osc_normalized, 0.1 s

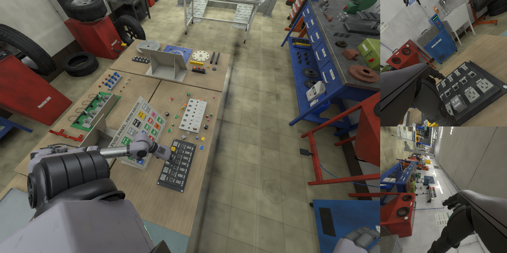R 509 -376 1269, 72 -62 -30, 67 53 52, 96, tips 15 -12 123, 26 105 124, 5 106 125, -16 106 122, -40 102 103. L 214 305 965, 3 -1 -100, -54 84 -3, 70, tips 15 11 123, 26 -104 125, 5 -44 78, -11 -40 66, -27 -38 59. Base. Camera 201 51 1763, 31 38 -87, 78 -63 0

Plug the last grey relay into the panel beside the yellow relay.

[0.000, 0.000, 0.000, 0.000, 0.000, 0.000, -1.00, 0.000, 0.000, 0.000, 0.000, 0.000, 0.000, 0.000, 0.000, 0.000, 0.000, 0.000, 0.000, 0.000, 0.000, 0.000, 0.006, 0.003, -0.003, 0.000, 0.000, 0.000, -0.45, 0.001, -0.019, 0.000, -0.001, 0.007, 0.000, 0.000, 0.000, 0.000, 0.000, 0.000, 0.000, 0.000, 0.000, 0.000, 0.000, 0.000, 0.000]
